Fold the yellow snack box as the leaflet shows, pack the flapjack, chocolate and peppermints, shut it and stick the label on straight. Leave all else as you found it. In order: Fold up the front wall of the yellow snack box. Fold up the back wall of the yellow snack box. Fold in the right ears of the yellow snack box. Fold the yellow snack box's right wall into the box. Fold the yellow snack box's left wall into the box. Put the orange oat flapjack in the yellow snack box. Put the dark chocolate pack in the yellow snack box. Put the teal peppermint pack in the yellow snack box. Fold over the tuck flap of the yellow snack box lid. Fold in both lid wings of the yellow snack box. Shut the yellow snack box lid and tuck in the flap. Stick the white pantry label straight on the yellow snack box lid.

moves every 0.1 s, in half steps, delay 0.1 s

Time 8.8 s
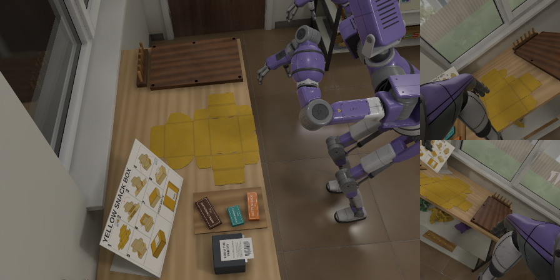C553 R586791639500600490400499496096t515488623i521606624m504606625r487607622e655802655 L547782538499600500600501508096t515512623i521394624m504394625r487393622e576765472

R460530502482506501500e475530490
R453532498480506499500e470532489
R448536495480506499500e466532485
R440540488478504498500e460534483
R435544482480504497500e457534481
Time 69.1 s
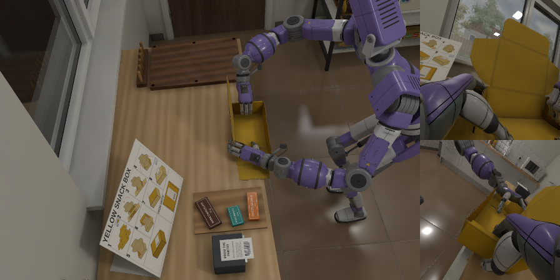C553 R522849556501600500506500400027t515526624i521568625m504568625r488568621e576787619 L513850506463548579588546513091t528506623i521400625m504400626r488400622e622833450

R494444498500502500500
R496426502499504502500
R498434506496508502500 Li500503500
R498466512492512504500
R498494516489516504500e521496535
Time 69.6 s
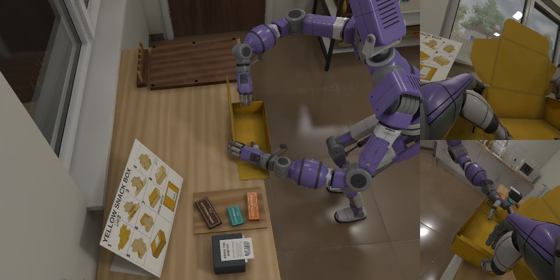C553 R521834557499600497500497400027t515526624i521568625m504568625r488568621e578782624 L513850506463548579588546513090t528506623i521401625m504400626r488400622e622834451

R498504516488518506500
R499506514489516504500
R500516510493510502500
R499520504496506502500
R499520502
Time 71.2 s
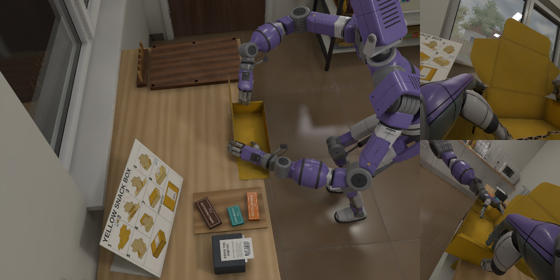C553 R520837559492599486488486402025t515526624i521568625m504564622r488568621e583785630 L513850506462548579587547514090t527505624i521400626m504400626r488400622e622834452

Rm499510509 L494504501500500500500
Rm499511508
Rm499512508
Li500500499
Rm499512508 L494504501500500500500
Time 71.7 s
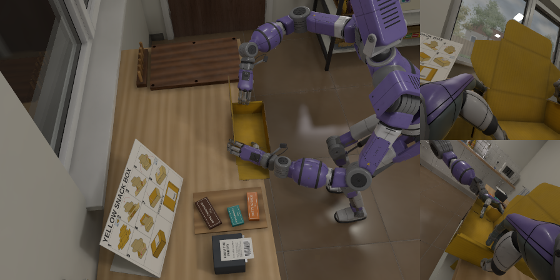C553 R520837559492599486488485402026t515526624i521568625m504565623r488568621e584785631 L512849506462547580587546515093t523510623i521403626m504400626r488400622e622834451

Rm499513508 Li501498499
Rm498513508 Li502496499
L497508500t491505498
Rm498514508 Li502495500
L494504501500500500500t491505498i502495500
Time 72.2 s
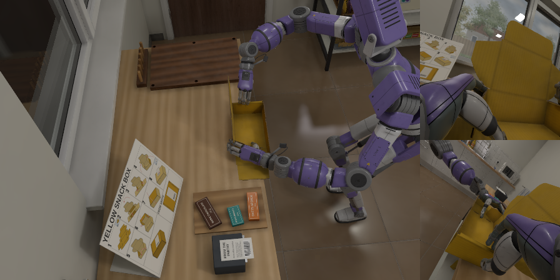C553 R520837559492599486488485402026t515526624i521568625m504565623r488568621e584785631 L512849505462546580588546516095t521511623i520402626m504400626r488400622e622834451

Li502496499
Rm498515508 Lt491503498
Li502498499
Rt500499501i500501500m498516508r499502500 Lt492503498i502496499m500499500r500498500
R499528507m498516508 Lt492504498i502494499m500498499r500497500
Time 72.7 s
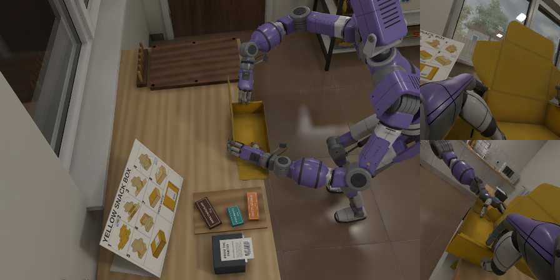C553 R521837559492599486488485402026t515525624i521568625m504565623r488569621e584785631 L512848506462545580588545517095t520511622i521401625m504400626r488400622e622834451

R499500507t500499500m498517508 Lt492504499
R498492503 Lt492502499i501496499m500499500
R497494498m499507502 Lt492501499
Rm501491496 Lt493499500
Rm502489495 Lt493498501i500499500
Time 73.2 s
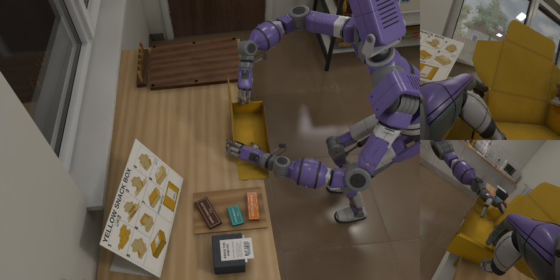C553 R521835560494599489488489401034t515525624i521569625m503578629r487570621e583784631 L511849505462546580588545516096t521512623i522396625m504398625r488398622e622833451

Rm501492496 Lt493497501
R499498492501506498500 L505514504498500503500t494496501i500501501
R501490480505514497500m500498499 L511528506493502505500i499503501
R502486471508518496500 L512532507491504505500t492497500
R502484468509520495500 L509528507489504507500
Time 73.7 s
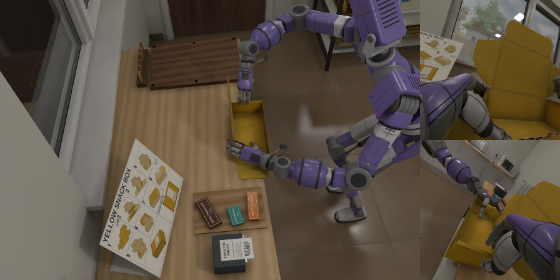C553 R521833557496600493480492402030t515525624i521569625m504569625r487570621e582781630 L513850505462547580587547514090t528503625i521397625m504398625r488398622e623835452

R501490460512526492500e484466482 Lt485504499
R498494445515536491500 Lt483507499i500503501
R497500433517542491500 Lt482508498
R498502432519544489500 Lt481509498i500504501
R498520445515536491500 L501518511495500503500t480510498
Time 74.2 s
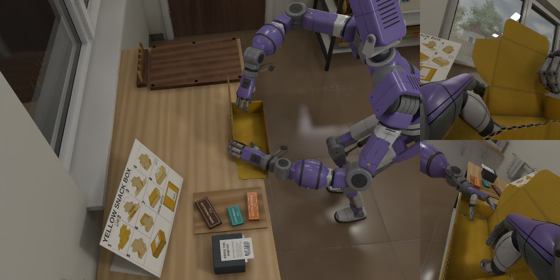C553 R522832542505600508449509415029t515525624i521569625m504569625r487570621e574772619 L513851505463548579587548512089t530501625i521397625m504398625r488398622e623835452

R497548465509524495500 Lt480510498
R500568484504512495500 Lt479511497
R498572496e497528488 Lt478511496i501502500
R497568500 Lt477512496
R497560500 Lt476512496i501501500
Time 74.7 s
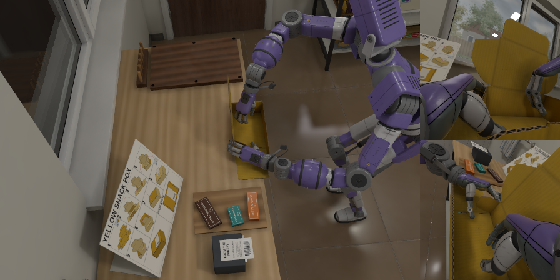C553 R521847538509599511440514421029t515525624i521569625m504569625r487570621e572778611 L513851505463549579587547512088t529502624i520400625m504398625r488398622e623834452

R500550500 L501518511496500502500t475511496
R497538500 L499514514495500496500i501499501
R497526500 L498512516496500492500t475509497
Ri500503501 L496510515496500489500t477507497
Rm500502501 L496508518496500489500t480507496
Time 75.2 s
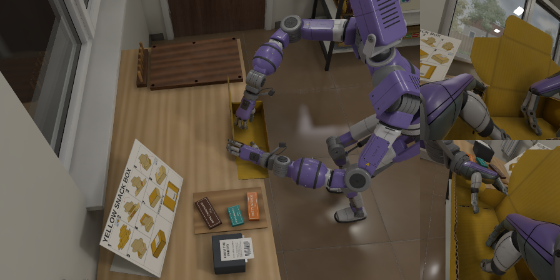C553 R521853537508599510440512421027t515525624i521565624m504567624r487570621e572782610 L512850506467551579591540512092t522505625i521398625m504398625r488398622e619829446

Ri501506501m500503501 L496506518497500490500t482506496
R502520507504500498500i501507502m500504502 L497506513497500490500t484504497
Ri501508502 L498504506497500490500t486501498e472450470
Ri501509502m500505502 L501502493498500493500t488500498
Ri500510502 L501500473t491499499i501500500e507488485
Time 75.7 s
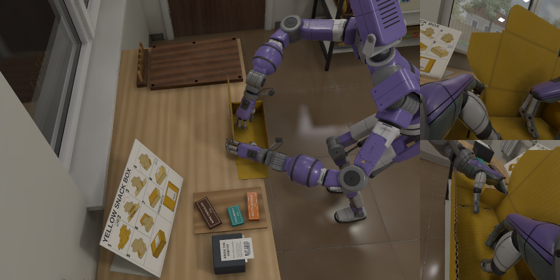C553 R521853537507599510440512421027t515525624i521565624m504567624r487570621e572782610 L512849507472555579594531513093t512507623i521399626m504398625r488398622e612817438

Ri500510503m499505502 L502502458t494498500i500499500
Ri500511503 L503502454t498497501
Rm499505503 L505502453
Ri500512502m500505502 L503502461t501500500
Ri500513502 L499502482t502501500
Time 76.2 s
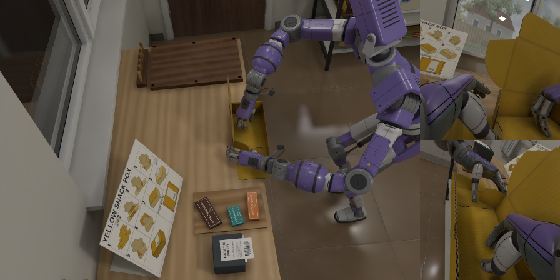C553 R521853537507599510440512421027t515525624i521566625m504568625r487570621e572781611 L513849496472556578594531512090t510503624i521398626m504398625r488398622e618820437

Ri500514502m500506502 Lt503501500
Lt504503500
Ri500515502 Lt503504500
Ri500516502 Lt502503500
hold
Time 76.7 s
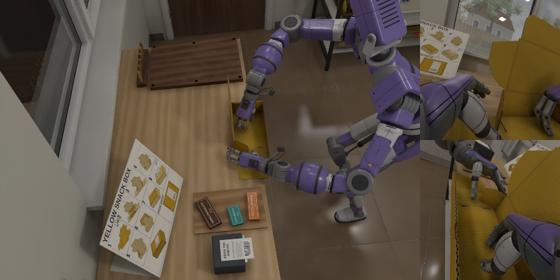C553 R521853537507599510440512421028t515525624i521566625m504569625r487570621e572781611 L513849495472555578594531512095t514508624i521398626m504398625r488398622e618820437

Ri500517502
Rm500506503
Ri500518502
L497502500
Ri500518502
Ri500518502 L497502498t500498500m500502500r500501500
Ri501519502 L501500476498500493500t500493500i500505500m500507500r500506500
L510496449496502486500t500489500i500509500m500512500r500511500
L521490432492504481500t500489500i500510500m500512500r500511500
Ri500519502m499506502 L536490432490506477500t500490500i500509500m500510500r500510500
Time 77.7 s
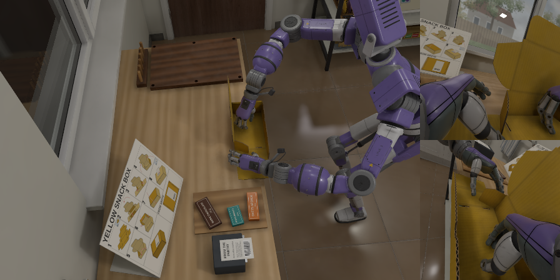C553 R521853537507599510440512421029t515525624i521568625m504569625r487570621e572781611 L515848488476559577596525511077t515499625i521406626m504408625r488406622e620815431

L556492458489506476500t500496500i500508500m500505500r500504500
Ri500520502 L577496490489506476500t500497500i500502500m500503500r500504500
R500522503 L584498513490504477500i500502500e539436451
Rm499506502 L578498527491504480500t500494500m500502500
L544500548496504486500t500500499i500499500m499500500
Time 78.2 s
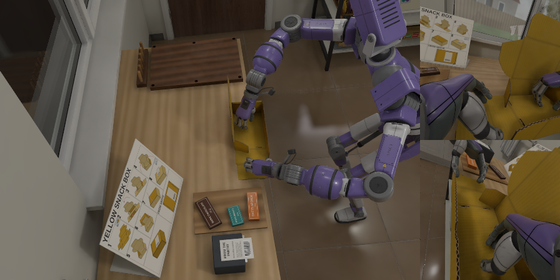C553 R521853537508599510440512421030t515525624i521568625m504570626r487570621e572781611 L534846483492570571600506505062t515491625i521414626m504416625r488414622e629799418

Ri501520501 L501504562498502493500t500498500i500500499m500501500
L456508549t500502500i500501500m500499500
L423510526i500502500
Ri501520501 L426506528
L447504550
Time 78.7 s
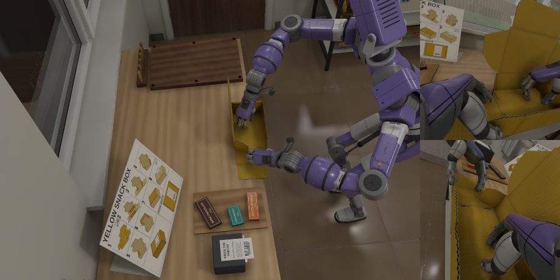C553 R521853537507599510440512421031t515525624i521570625m504570626r487570621e572781611 L528847494497571570600501504062t514492624i521415626m504416625r488415622e617805426

L469502568i500499500r500501500
Rm500504501 L487502574t502494500i500502500m500502500r500502500e467516532
Ri501518501 L495504570t503490500i500504500m500503500r500500499
L496502563t503490500i500506500
L496502537t502496500i500502500
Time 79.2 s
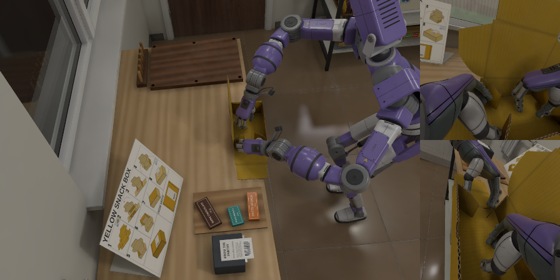C553 R521853537507599510440512421031t515525624i521571625m504570626r487570621e572781611 L522847511497572570600501504051t514484624i521419626m504418626r488416621e609810435

Ri501517502 L497502510t501502500i500499500
Rm500503502 L500500474t500505500i500498500m500498500
L502498440t500506500i500497500
Ri500517501m500502501 L503494416t500505500
L508492407501496498500m500499500
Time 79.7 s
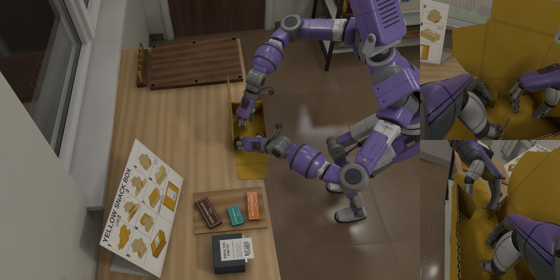C553 R521853537507599509440512421031t515525624i521570626m504571626r487570621e572781611 L523847506496571570600501504052t515485624i521419626m504417625r488415621e612807430

Ri500516501 L532494418504482501500t500503500
L562500442507468501500t500504500i500498500m500499500
Rm500502501 L578500460509460502500
L552498480507472501500
hold
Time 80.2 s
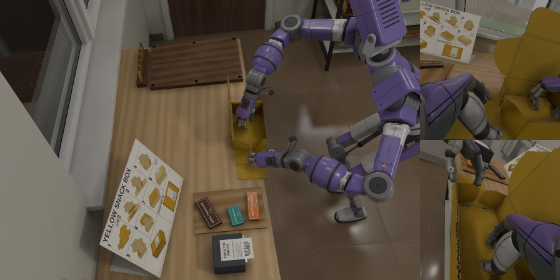C553 R521853537507599509440512421031t515525624i521570626m504570626r487570621e572781611 L536845489479568570596502527059t515490624i521416626m504416625r488415621e632805420

L499504502
Rm500501500
hold
R498502499500500500500
Ri500515501
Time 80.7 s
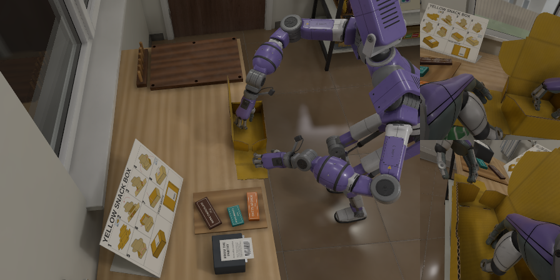C553 R521853537507599509440512421031t515525624i521570626m504571626r487570621e572781611 L536845489478567571596501529060t515491624i521416626m504416625r488415621e632805420

Ri500511501m500499500
Ri499503500
Ri499501500
Ri500499500m500499500
R502514504504500498500i500497500 L511500496503494500500
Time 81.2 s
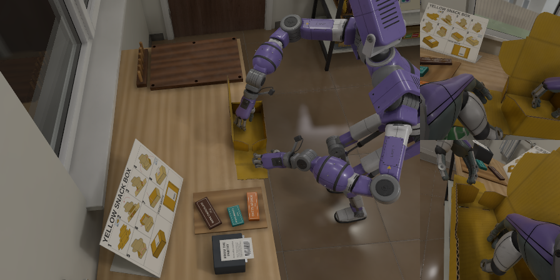C553 R521852537507599509440511421035t515524624i521579627m504570626r487570621e572781611 L536845488478567571596501529060t515491624i521416626m504416625r488415621e632805420

R505526507507500495500i500496500 L529496490504484501500
R508530509i500494500 L548502485504472501500
R510532510508500496500i500493500 L561510485509462502500
Ri500492499 L561518487509456505500
Ri500491499 L557524489509454507500
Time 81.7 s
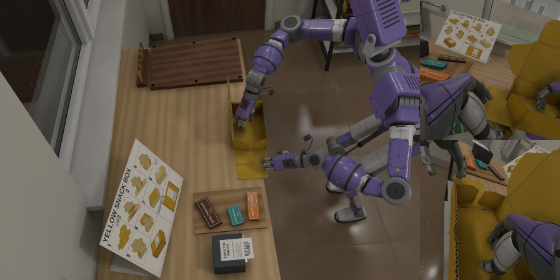C553 R520852536506599509440511421034t515524624i520577626m504569626r487570621e572782611 L547846485461563567587500550060t515491624i521416626m504416625r488415621e649812421

R508530512508500493500i501489499 L546526493509458507500e572562544
Ri501488499 L537524496506464505500
Ri501487499 L522516497505476504500
Ri500486498 L508508499
Ri500490499
